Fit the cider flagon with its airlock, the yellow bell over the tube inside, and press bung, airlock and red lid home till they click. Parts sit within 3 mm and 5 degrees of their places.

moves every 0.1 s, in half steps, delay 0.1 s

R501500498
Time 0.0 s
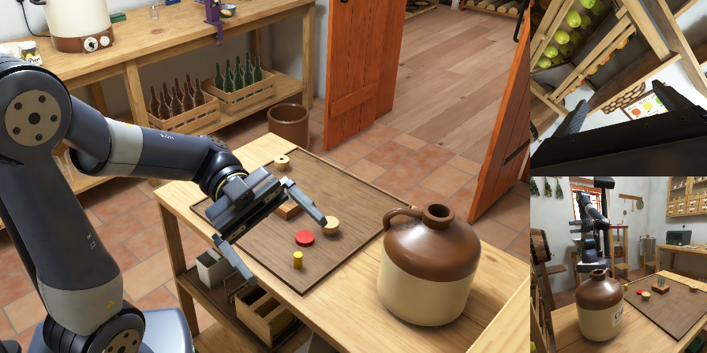C535 R502607359553506415579461547110e431550357

B499504500
B497515500
B494529500
B492542500
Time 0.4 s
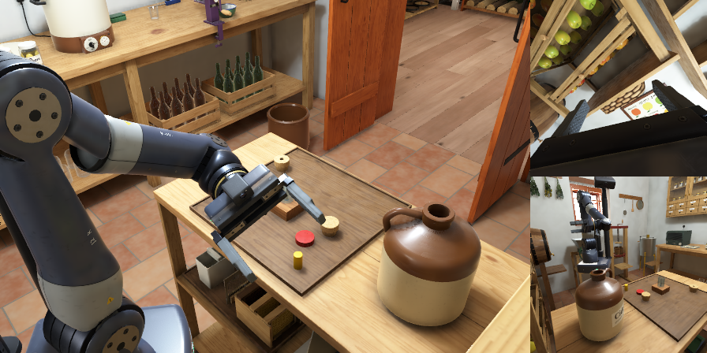C535 R501607364553506415579461547110e429550363

B490551500
B489557500
B488559501
B489554501
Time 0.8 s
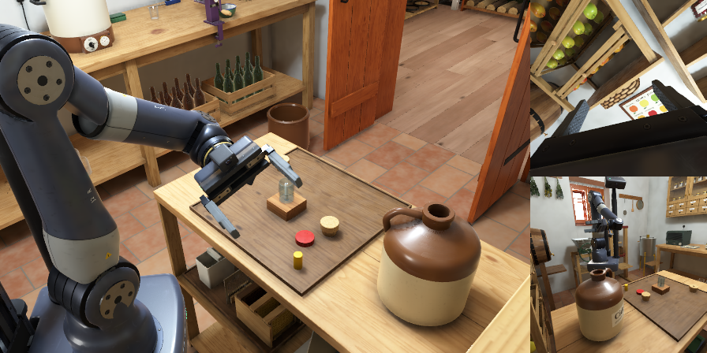C535 R494607388553506415579461547110e422550386

B491547500
B493537500
B495523500
hold
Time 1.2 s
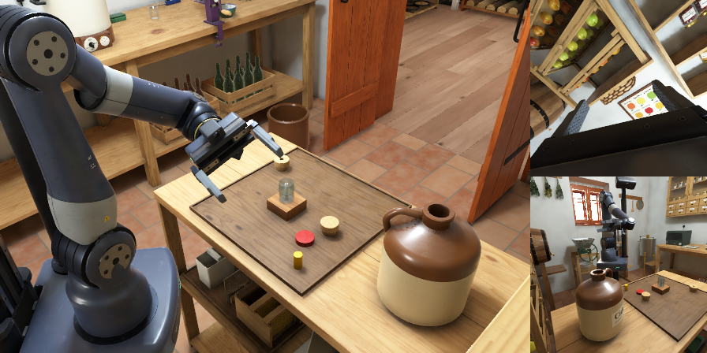C535 R489607404553506415579461547110e417550402

hold
hold
hold
hold
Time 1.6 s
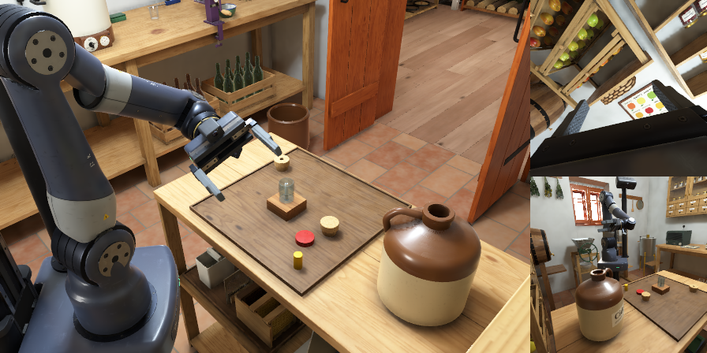C535 R489607404553506415579461547110e417550402

hold
R499500502502500501500
R501506521511502501500
R502512544519504503500
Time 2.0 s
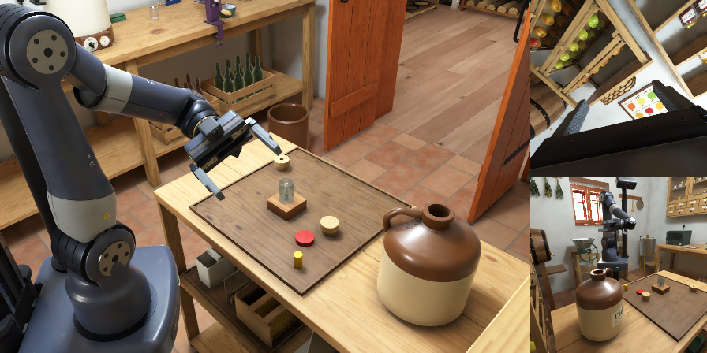C535 R489607406553509415580460545110e418550403

R503518569529506504500
R505526588539508507500
R505536608550510508500
R504542619555510508500
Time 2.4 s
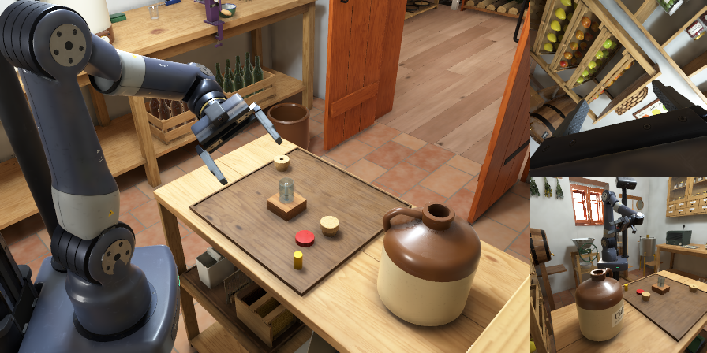C535 R489613424547534419584453528110e422551411

R504544628556510509500
R504548628558512509500
R505550626558512509500
R505552626556510509500
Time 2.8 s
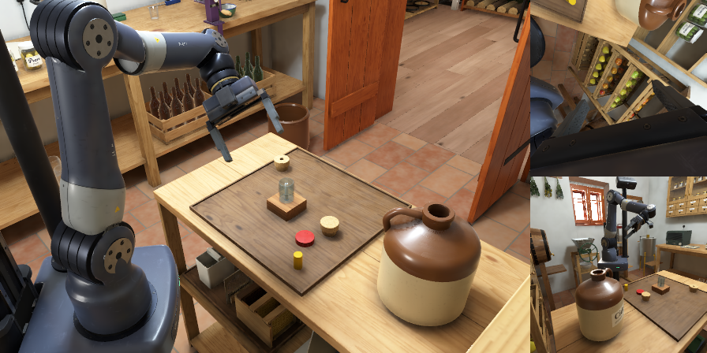C535 R490623452537568436588453501110e428553421

R503554630558510509500
R503556630558512509500
R504556628559512508500
R505556626559512508500
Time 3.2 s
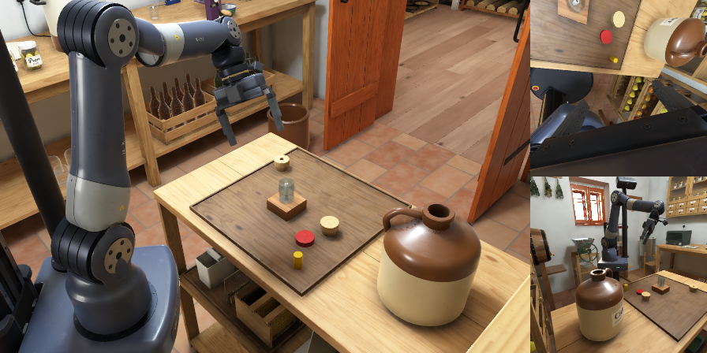C535 R491635480528590467590463476110e433556430

R507558627561512509500
R506558624559510508500
R504556619556510509500
R505554613555512508500
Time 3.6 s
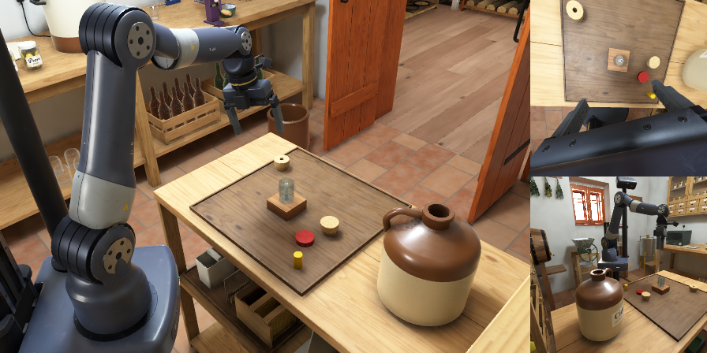C535 R492648508520598505589484457110e438560437

R506548593546510506500
R506542577538508504500
R506542568523504503500
R504546563511502501500
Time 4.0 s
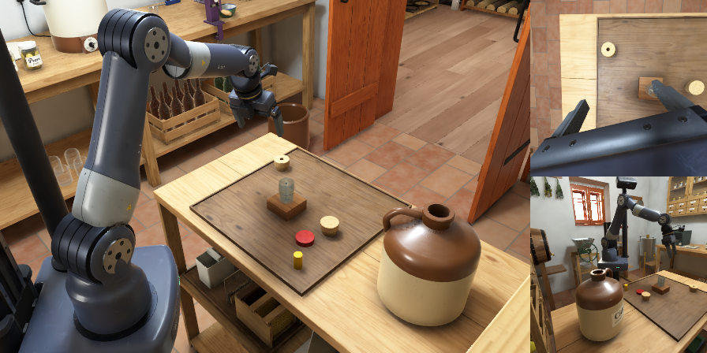C535 R493658526518594529587499450110e443565444

R503542551504500500500
R502530535
R502514514
R501504503
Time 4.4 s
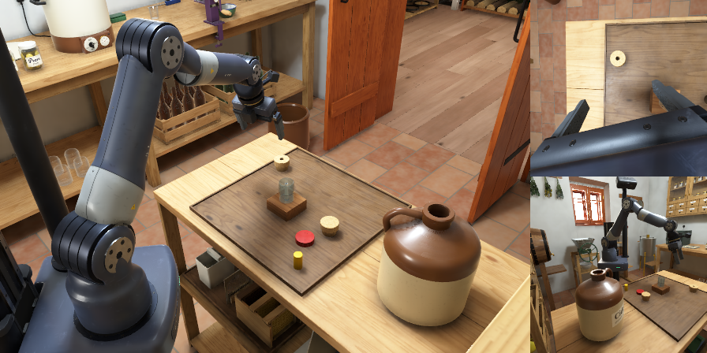C535 R493665535517594530587500450110e445571451

hold
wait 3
R498496495
hold
hold
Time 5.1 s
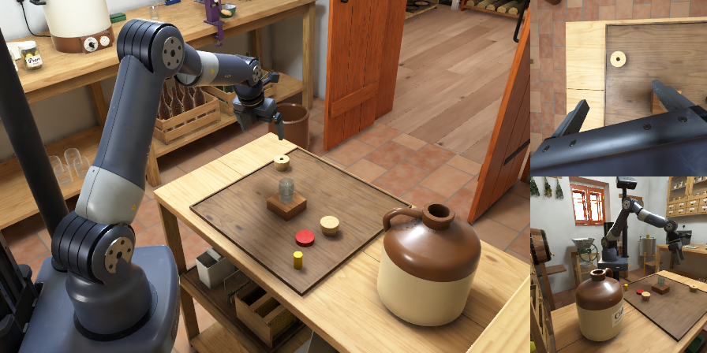C535 R493665534517594531587500450110e445570451

hold
R508514511
R519530525501500498460
R530546542503500499460
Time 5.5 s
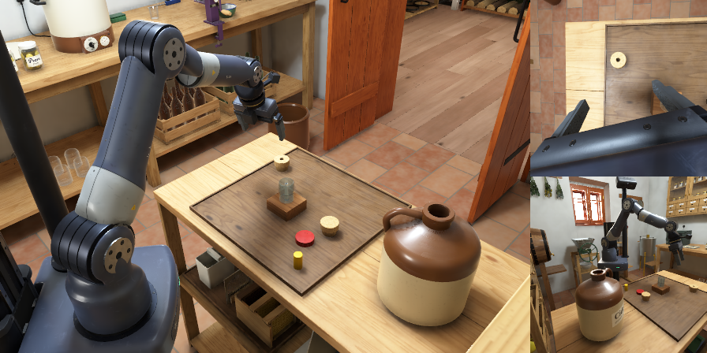C535 R495668537518594531587500450107e447574454

R538554553503502499460
R542566558504502497468
R542574558
R535576547
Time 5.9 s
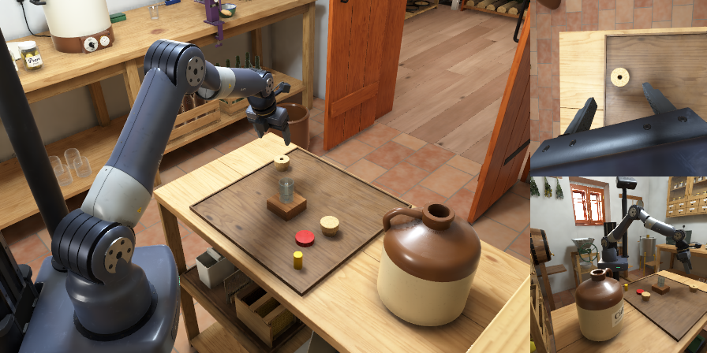C535 R504682549519593532586500449071e454589466

R524576532503500499500
R511562517
R504544506
R500522500
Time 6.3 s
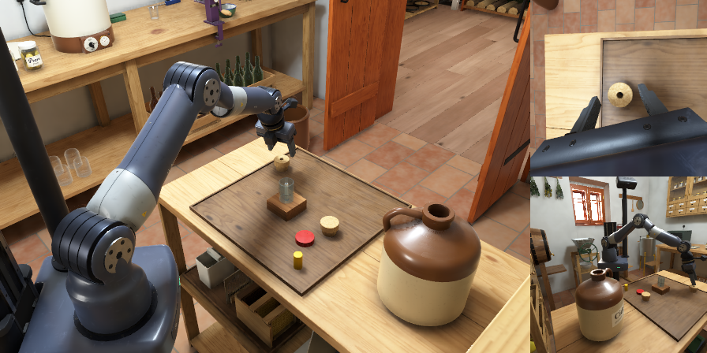C535 R507696554519593533586500449066e458600471

hold
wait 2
R498498499
hold
R497498501
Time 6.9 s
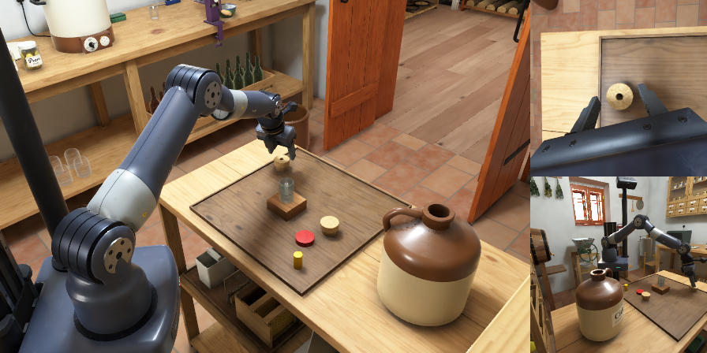C535 R507697554519592533586500449066e458601472

hold
hold
hold
R499512497501502498500
R499524497
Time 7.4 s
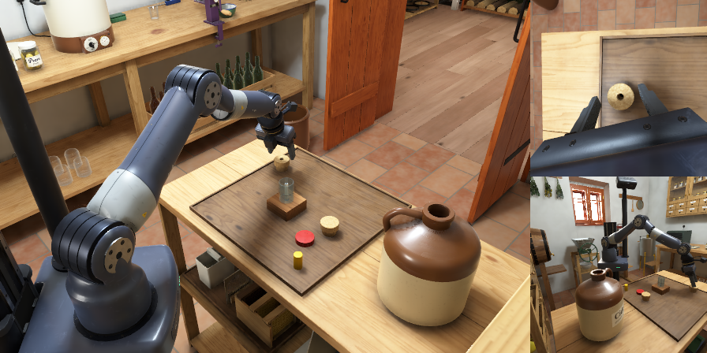C535 R507697555519592533586500449066e458601472

R497528496
R499522497
R499512497
hold
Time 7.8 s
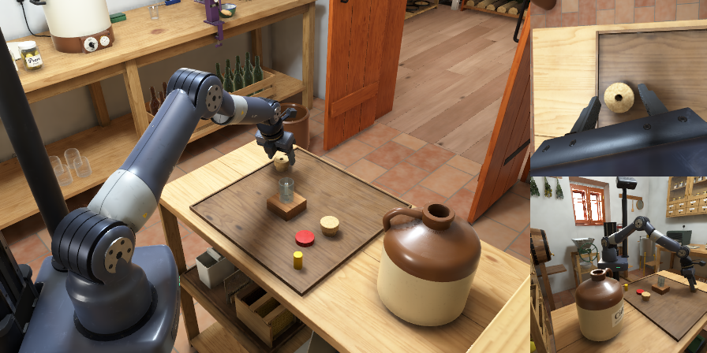C535 R507703554520592533586500449066e459604473

hold
R499498497500500500460
R499498497500500500460
R498498499500500500460
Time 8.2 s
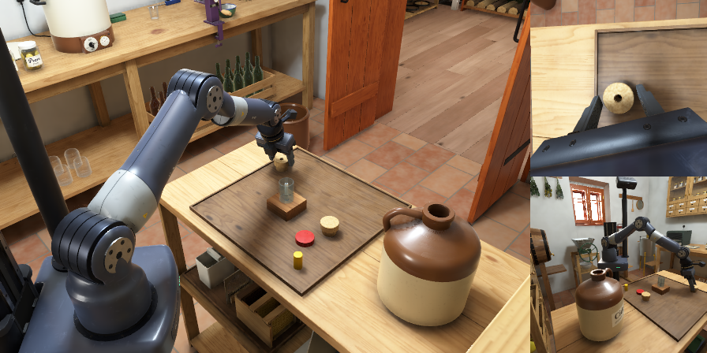C535 R507703554520592533586500449051e459604473

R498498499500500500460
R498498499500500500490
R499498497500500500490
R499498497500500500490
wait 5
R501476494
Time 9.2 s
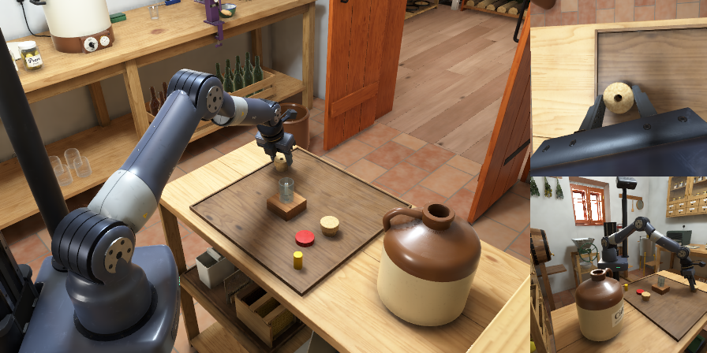C535 R507703554520592533586500449048e459604473

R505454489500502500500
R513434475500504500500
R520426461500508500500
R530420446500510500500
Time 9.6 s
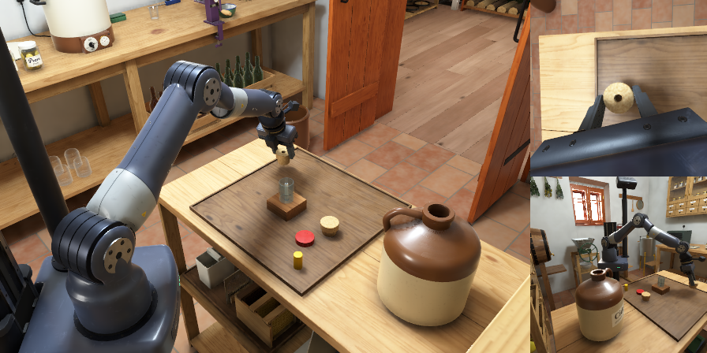C535 R510691550521592532584500446049e458595468

R536422433500512500500
R540426426500514500500
R543432425500516500500
R544436422500516500500
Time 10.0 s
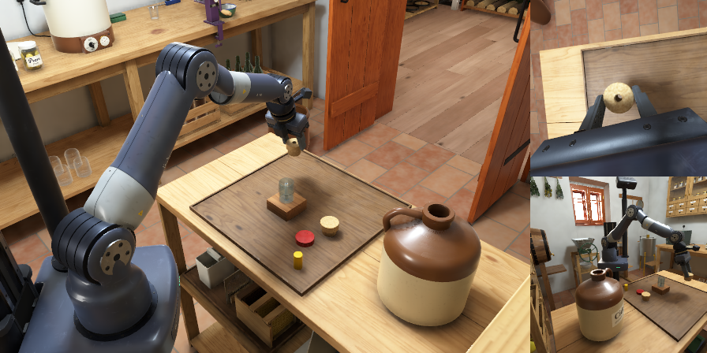C535 R519675535524592530578500438047e459582457

R546440418500516500500
R546444418500516500500
R547446416498516499500
R547446412498516499500
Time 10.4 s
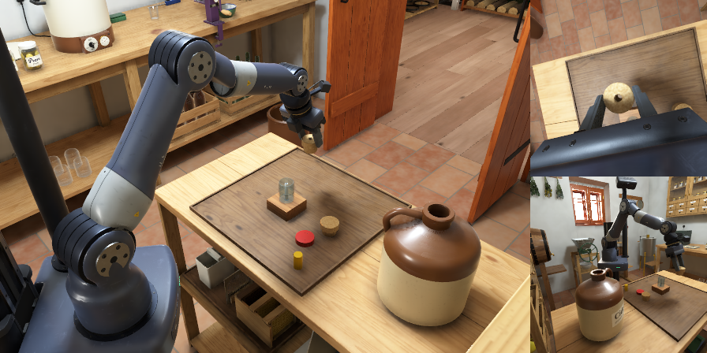C535 R529663517528592527570500429047e459574446

R547450412500518500500
R549454413500518500500
R550454411500518500500
R551456409500518500500
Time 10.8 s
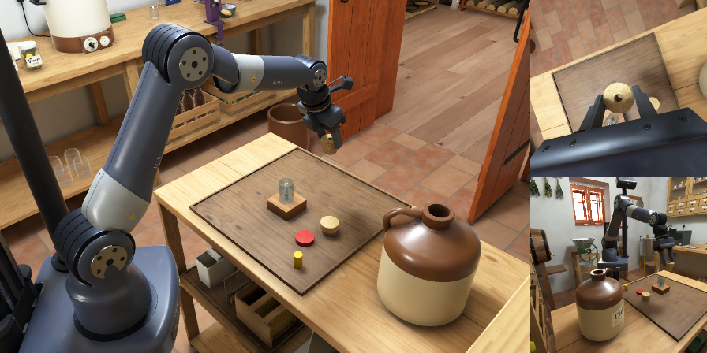C535 R540653498531592524560500420047e460568435

R551458409500518500500
R550460411498518499500
R551462409498518499500
R553464406500518500500
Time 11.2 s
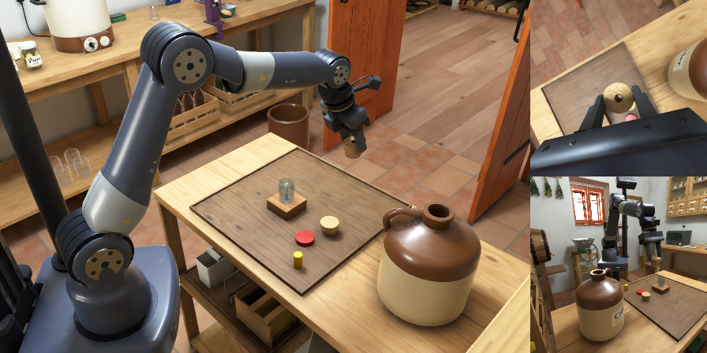C535 R551645479534592519549500413047e461566427

R553466406500518500500
R550470406500518500500
R550472406500518500500
R551476405498518499500
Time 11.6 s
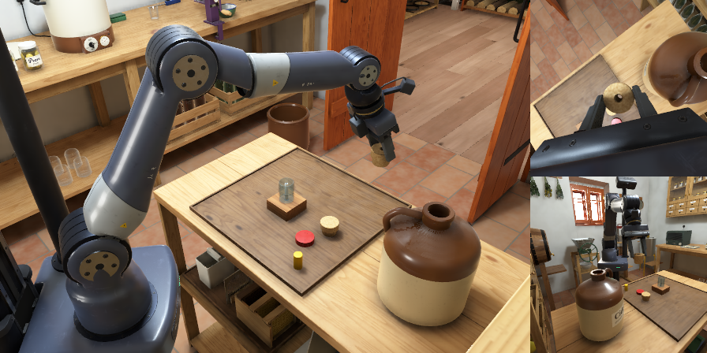C535 R563638459536592515537501407047e465566420

R554478404498518499500
R554482404500518500500
R553488406500518500500
R547492412499518497500
